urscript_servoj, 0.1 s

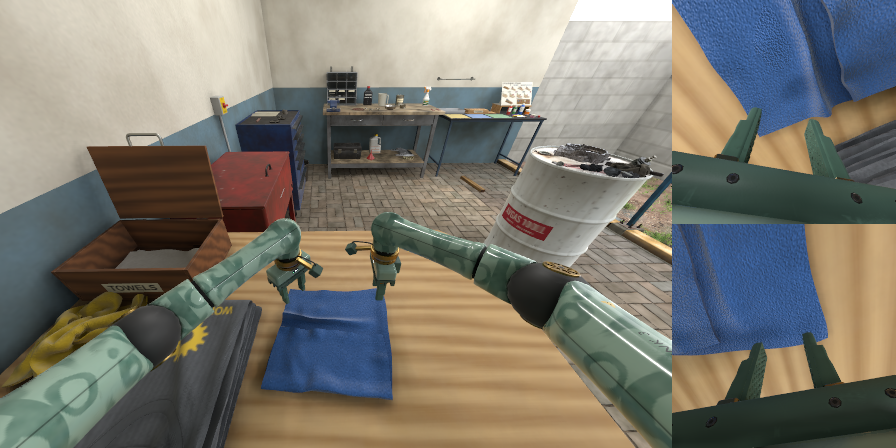R joints 77 17 -83 62 107 -101 -15, 560 -119 869, -6 2 -100, 100 1 -6, 40. L joints 61 13 -55 66 89 -119 -51, 556 121 860, -1 0 -100, -75 66 1, 48. Torso joints 345. Base. Head 0 36. Camera 151 0 1397, 81 0 -59, 0 -100 0
servoj([1.3417, 0.2939, -1.4441, 1.0810, 1.8719, -1.7709, -0.2542]) # right
rq_move(162) # right
servoj([1.0682, 0.2313, -0.9639, 1.1571, 1.5526, -2.0684, -0.8944]) # left
rq_move(143) # left
set_torso([0.345])
set_base([0.000, 0.000, 0.0000])
set_head([0.0007, 0.6281])

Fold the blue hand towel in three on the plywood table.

servoj([1.3342, 0.2890, -1.4407, 1.0624, 1.8428, -1.7464, -0.2777]) # right
servoj([1.0743, 0.2224, -0.9621, 1.1231, 1.5376, -2.0559, -0.7729]) # left
set_base([0.000, 0.000, -0.0001])
set_head([0.0017, 0.6283])
